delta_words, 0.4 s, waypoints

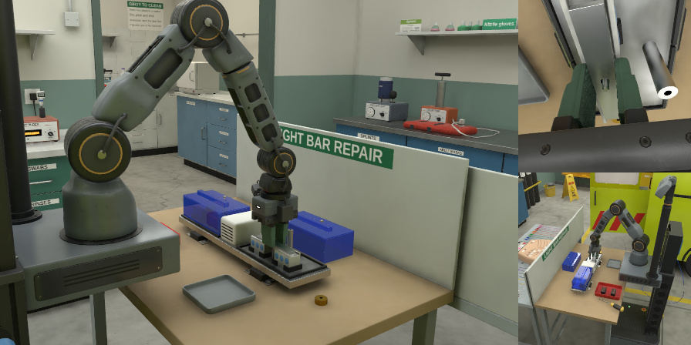R 42 426 1110, 0 100 0, 81 0 58, 22. Base. Camera 513, 0 23 97, 100 -2 0

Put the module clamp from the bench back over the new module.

R down 1 tipaway 0 open 15 B500500500
